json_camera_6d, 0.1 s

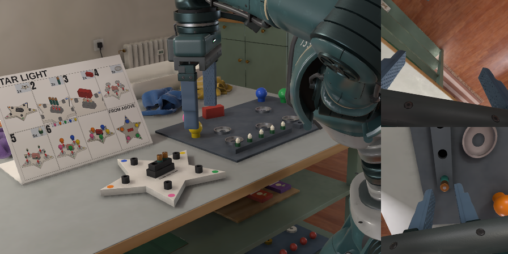R 419 -94 1712, 5 95 32, -76 -18 63, 30. L 17 -28 811, 5 95 32, -26 32 -91, 110. Base. Camera 562, -5 -95 -32
{"right": {"position": [0.419, -0.094, 1.712], "rotation": [-0.651, 0.271, -0.709, -0.758, -0.176, 0.628], "gripper": 0.030}, "left": {"position": [0.017, -0.028, 0.811], "rotation": [0.964, 0.038, -0.262, -0.260, 0.322, -0.910], "gripper": 0.110}, "base": [0.000, 0.000, 0.000]}

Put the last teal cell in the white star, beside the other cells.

{"right": {"position": [0.420, -0.088, 1.714], "rotation": [-0.651, 0.271, -0.709, -0.758, -0.175, 0.629], "gripper": 0.030}, "left": {"position": [0.017, -0.028, 0.811], "rotation": [0.964, 0.037, -0.262, -0.260, 0.321, -0.910], "gripper": 0.110}, "base": [0.000, 0.000, 0.000]}
